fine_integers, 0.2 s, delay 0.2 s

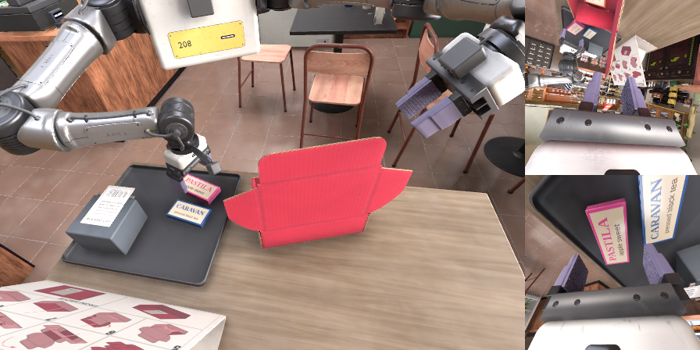R 388 -119 941, -7 -7 -99, 72 -69 0, 89. L 646 256 1195, -10 -70 -71, 99 -9 -5, 35. Camera 917 -16 1434, -68 10 -72, 23 97 -8
38817,-11889,94069,28517,12123,-1491,8876,64610,25566,119473,18499,17242,-8137,3456

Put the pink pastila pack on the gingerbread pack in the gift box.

39250,-11887,91684,28533,11967,-1482,8476,64604,25574,119471,18498,17240,-8138,3456
